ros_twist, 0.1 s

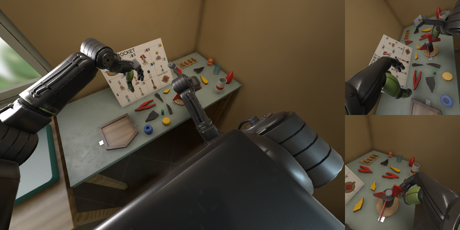R 479 -411 153, 43 -9 -90, -2 -100 9, 0, tips 15 42 124, 23 54 125, 6 53 125, -10 43 56, -22 42 51. L 536 -150 273, -1 0 -100, -62 78 0, 62, tips 15 -8 125, 24 -85 126, 7 -85 126, -10 -40 66, -22 -39 60. Base. Camera 82 -41 674, 46 -31 -83, -56 -83 0

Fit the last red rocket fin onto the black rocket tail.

right_twist: {linear: {x: -0.008, y: -0.007, z: -0.015}, angular: {x: -0.01, y: 0.07, z: 0.09}}
right_gripper: {position: 0.000}
right_thumb: {thumb_x: 0.000, thumb_y: 0.000, thumb_z: 0.000}
right_index: {index_x: 0.000, index_y: 0.000, index_z: 0.000}
right_middle: {middle_x: 0.000, middle_y: 0.000, middle_z: 0.000}
right_ring: {ring_x: 0.000, ring_y: 0.000, ring_z: 0.000}
right_little: {little_x: 0.000, little_y: 0.000, little_z: 0.000}
left_twist: {linear: {x: 0.000, y: 0.000, z: 0.000}, angular: {x: 0.00, y: 0.00, z: 0.00}}
left_gripper: {position: 0.062}
left_thumb: {thumb_x: 0.000, thumb_y: 0.000, thumb_z: 0.000}
left_index: {index_x: 0.000, index_y: 0.000, index_z: 0.000}
left_middle: {middle_x: 0.000, middle_y: 0.000, middle_z: 0.000}
left_ring: {ring_x: 0.000, ring_y: 0.000, ring_z: 0.000}
left_little: {little_x: 0.000, little_y: 0.000, little_z: 0.000}
cmd_vel: {linear: {x: 0.000, y: 0.000}, angular: {z: 0.00}}
